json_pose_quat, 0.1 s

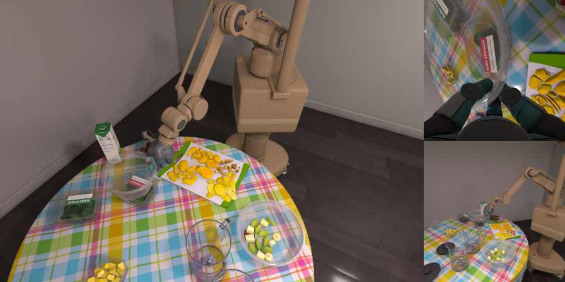R 531 553 137, 41 32 -85, -79 -34 -51, 0, tips 0 -14 120, 7 4 118, -7 4 119. Camera 314 1136 876, -1 -70 -71, -100 1 0
{"arm": {"position": [0.531, 0.553, 0.137], "rotation": [0.253, -0.813, 0.516, -0.092], "gripper": 0.000, "thumb": [0.000, -0.014, 0.120], "index": [0.007, 0.004, 0.118], "middle": [-0.007, 0.004, 0.119]}}

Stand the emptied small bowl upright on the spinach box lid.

{"arm": {"position": [0.533, 0.553, 0.134], "rotation": [0.251, -0.813, 0.517, -0.091], "gripper": 0.004, "thumb": [0.000, 0.001, 0.109], "index": [-0.016, -0.006, 0.095], "middle": [0.014, -0.006, 0.097]}}
